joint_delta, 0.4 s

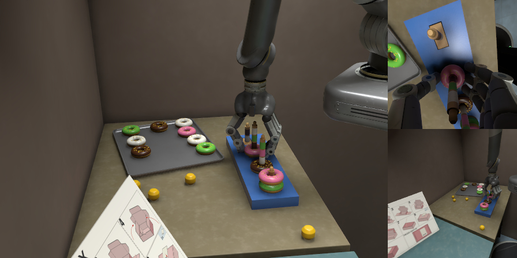R joints -51 33 -29 141 -116 -21 -49, 362 127 55, 0 0 -100, -92 -38 0, 53, tips 0 -38 176, 30 35 178, 0 38 178, -30 34 178. Torso joints 809. Camera -207 1144 629, 56 -72 -40, -80 -60 -3

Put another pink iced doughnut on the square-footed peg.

R504503505499504503496502t500498500i500502500m500502500r500502500
